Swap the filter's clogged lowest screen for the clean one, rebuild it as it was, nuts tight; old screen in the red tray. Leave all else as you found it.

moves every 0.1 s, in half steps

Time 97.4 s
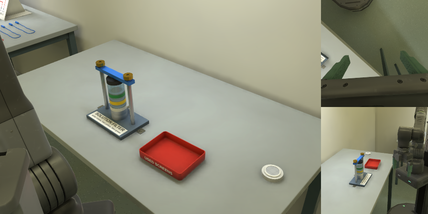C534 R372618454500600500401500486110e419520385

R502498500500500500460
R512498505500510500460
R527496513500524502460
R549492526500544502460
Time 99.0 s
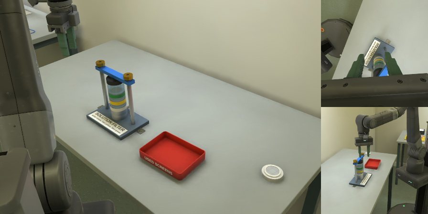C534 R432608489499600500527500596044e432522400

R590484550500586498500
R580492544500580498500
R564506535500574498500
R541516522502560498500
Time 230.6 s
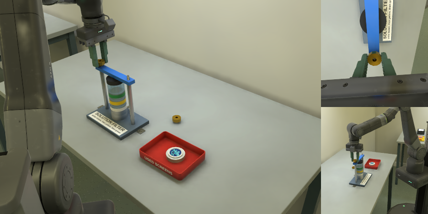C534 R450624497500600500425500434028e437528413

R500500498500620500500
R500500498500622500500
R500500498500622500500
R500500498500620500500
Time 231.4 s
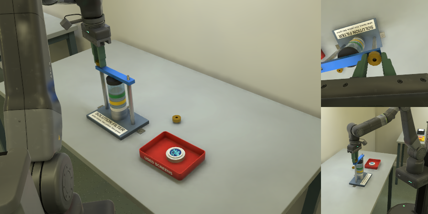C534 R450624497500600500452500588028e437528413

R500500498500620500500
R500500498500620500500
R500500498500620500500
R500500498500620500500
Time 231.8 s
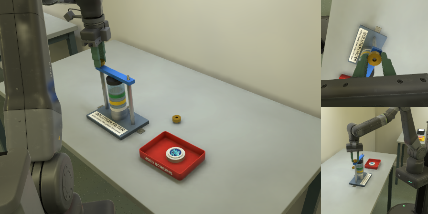C534 R450624497500600500538500593028e437528413

R500500498500614500500
R500500498500600500500
R500500498500562500500
hold
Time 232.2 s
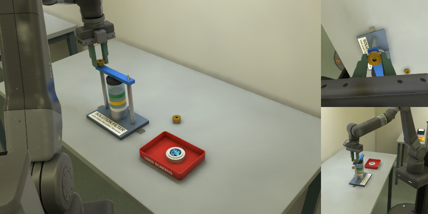C534 R450624497500600500583500556028e437528413

hold
hold
R500500498500500500510
R500500498500500500509
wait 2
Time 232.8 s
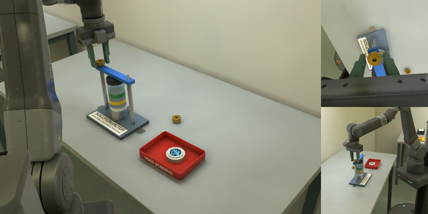C534 R450624497500600500583500556037e437528413

hold
hold
R498498498502478500500
R498498498502436500500
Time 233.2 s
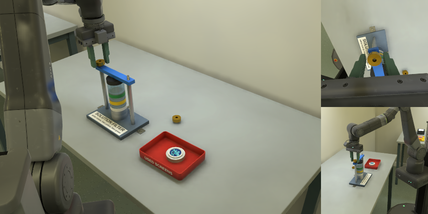C534 R450624497500600500575500566037e437528413

R500498498500404500500
R500498498500388500500
R500498498500382500500
R500498496500380500500
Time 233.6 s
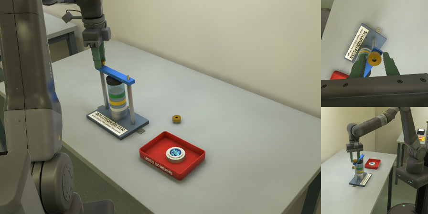C534 R450624497500600500502500600037e437528413

R500498498500380500500
R500498498500378500500
R500500498500378500500
R500500498500380500500
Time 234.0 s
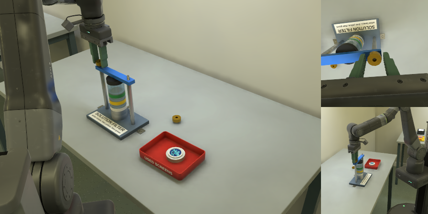C534 R450624497500600500423500564037e437528413

R500498498500380500500
R500498498500380500500
R500498498500380500500
R500498498500380500500
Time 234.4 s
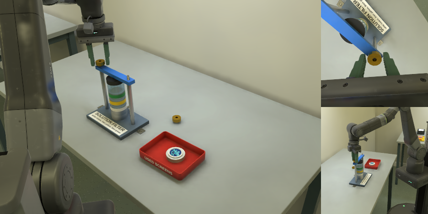C534 R450624497500600500402500480037e437528413

R498498498500378500500
R498500498500378500500
R500500498502380500500
R500498498502380500500
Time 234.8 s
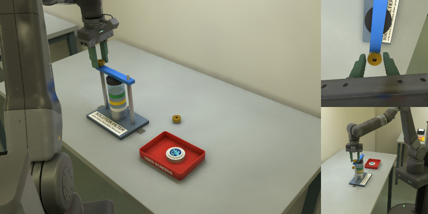C534 R450624497500600500454500411037e437528413

R500498496500380500500
R500498498500380500500
R500500498500380500500
R500498498500378500500
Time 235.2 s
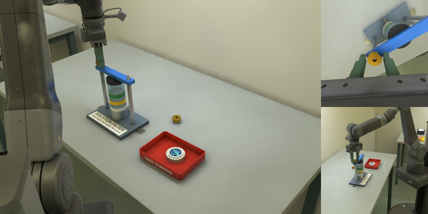C534 R450624497500600499540500409037e437528413

R500498498500382500500
R500498498502390500500
R498500498502418500463
R498498496500462500500
